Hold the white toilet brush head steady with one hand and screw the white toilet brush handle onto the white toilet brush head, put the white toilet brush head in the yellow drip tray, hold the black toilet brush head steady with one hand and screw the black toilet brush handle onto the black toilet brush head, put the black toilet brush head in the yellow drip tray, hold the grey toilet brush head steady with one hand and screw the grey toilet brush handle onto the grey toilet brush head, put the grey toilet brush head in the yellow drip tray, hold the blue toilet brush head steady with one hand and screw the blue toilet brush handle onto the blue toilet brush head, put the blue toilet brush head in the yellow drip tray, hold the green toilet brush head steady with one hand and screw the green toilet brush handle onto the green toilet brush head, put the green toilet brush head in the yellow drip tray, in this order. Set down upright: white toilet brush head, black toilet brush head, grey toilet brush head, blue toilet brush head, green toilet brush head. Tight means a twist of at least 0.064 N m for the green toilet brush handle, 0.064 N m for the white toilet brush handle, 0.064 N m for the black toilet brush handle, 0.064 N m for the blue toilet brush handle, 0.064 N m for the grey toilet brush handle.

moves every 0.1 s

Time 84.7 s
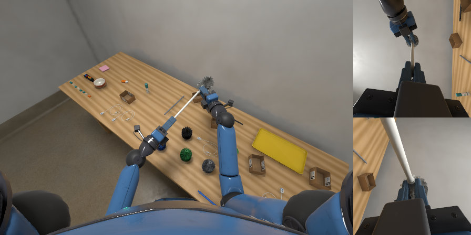C555 R530631391468513594484402508015e551652261 L494633345561496579471592527009e437650223 E500555

L500500500500500500511
hold
hold
L500500500499500498500
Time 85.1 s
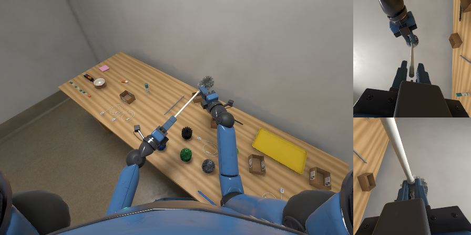C555 R530631391469513594484402508015e551652261 L494633345561496579471592527024e437650223 E500555

L500500500487501484500
L500499499473502466500
L500499499466502457500
L500500500464502455500
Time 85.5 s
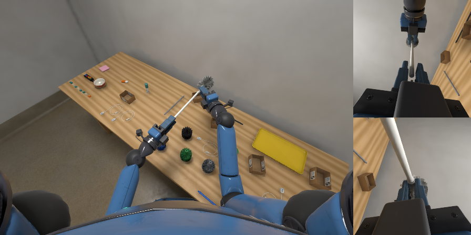C555 R530631391469513594484402508015e551652261 L494633345562497579514599493020e437650223 E500555

L500500500464501454500
L500500500465501454500
L500500500465502454500
L500500500464503454500
